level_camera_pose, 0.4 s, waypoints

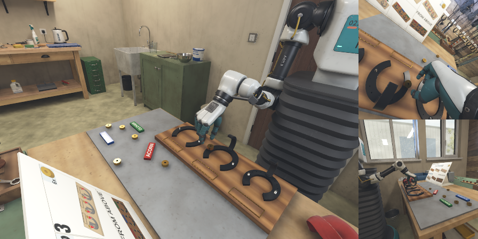R 122 371 513, 0 100 0, -82 0 -58, 20, tips 15 23 124, 16 71 125, 6 44 75, -10 40 66, -21 39 59. Base. Camera 447, 2 50 87, 100 -5 0
R531593378500600500418500442020t500500500i500500500m500500500r500500500l500500500 B500500500

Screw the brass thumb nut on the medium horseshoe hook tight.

R531593378501600500425500434010t501510498i501492498m500500497r500500498l500500498
